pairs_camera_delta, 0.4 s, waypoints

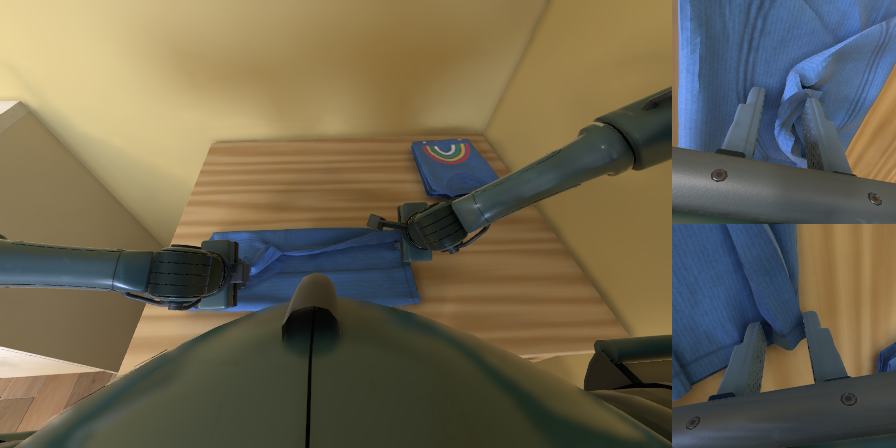R 148 27 587, -5 11 99, -5 -99 11, 32. L -199 104 521, -3 20 98, -5 -98 20, 32. Base. Head -4 52. Camera 1267, 0 -62 -79

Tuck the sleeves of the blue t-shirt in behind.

R: position x=+0 y=+4 z=-7 rotation rx=-13.6 ry=+0.8 rz=-0.6 grip=+12 | L: position x=+1 y=+7 z=-6 rotation rx=-11.3 ry=+0.5 rz=-0.5 grip=+11 | base forward=+0 left=+0 turn_left=+0.0 | head pan=-0.1 tilt=+0.0
